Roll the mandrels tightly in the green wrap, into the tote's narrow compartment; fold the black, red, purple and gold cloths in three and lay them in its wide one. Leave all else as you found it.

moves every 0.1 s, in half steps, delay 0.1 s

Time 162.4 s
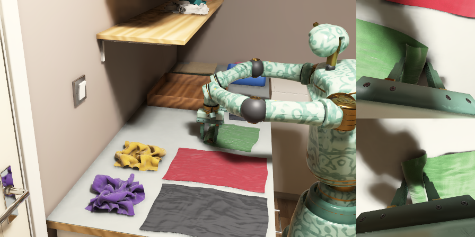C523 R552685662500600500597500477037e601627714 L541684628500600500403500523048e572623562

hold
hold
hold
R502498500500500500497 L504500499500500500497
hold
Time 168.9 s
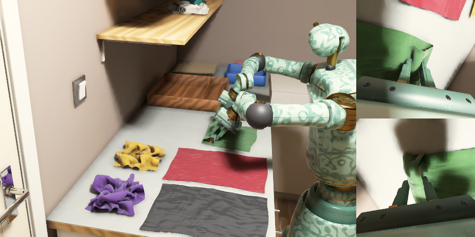C523 R555676659460591510588542479029e605621720 L544681627444582513420443519020e573622548

R496498489488498476497
R491502490484498475500
R489502492480498472497
R487500492478498474500
R487502492478498476497
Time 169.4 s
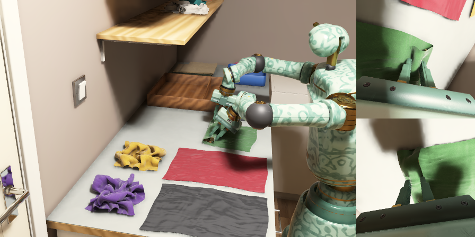C523 R553675657483598496596516476023e603622718 L544681627444582513420443519020e573622548

R489500494481498481500
R493500495486498486497
R496500497493498495500
R500500500496500499497
hold
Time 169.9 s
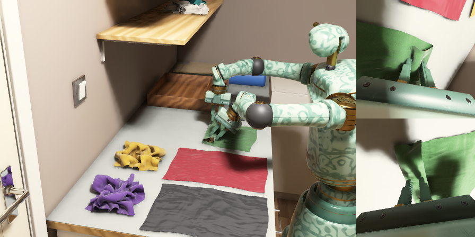C523 R551676655495598483597500477014e602626716 L544681627444582513420443519020e573622548

R500498500500500500500
hold
hold
R502500500
R502500500500500500497
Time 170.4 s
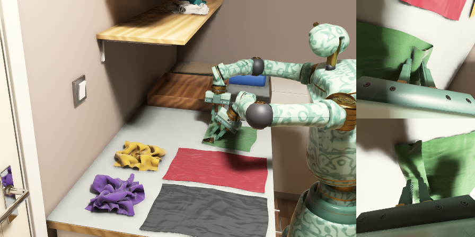C523 R550675655496598483597500476014e603626717 L544681627444582513420443519020e573622548

hold
hold
hold
hold
hold
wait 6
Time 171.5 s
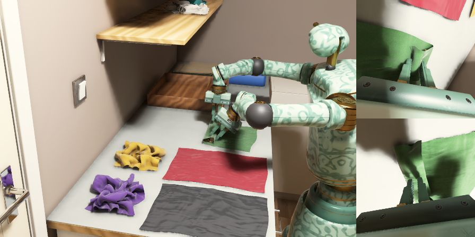C523 R551676655496598483597500476011e603626717 L544681627444582513420443519020e573622548

hold
hold
hold
hold
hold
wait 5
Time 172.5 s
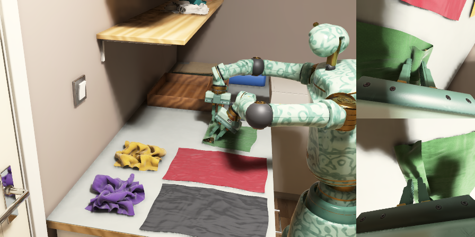C523 R551676655496598483597500476011e603626717 L544681627444582513420443519020e573622548

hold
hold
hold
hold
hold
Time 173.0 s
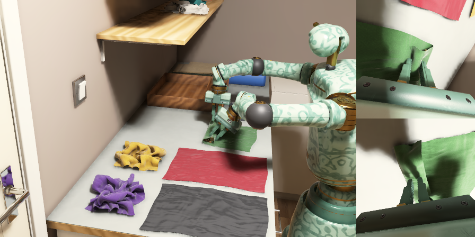C523 R551676655496598483597500476011e603626717 L544681627444582513420443519020e573622548

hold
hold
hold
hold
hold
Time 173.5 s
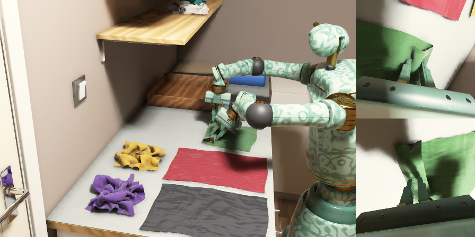C523 R551676655496598483597500476011e603626717 L544681627444582513420443519020e573622548

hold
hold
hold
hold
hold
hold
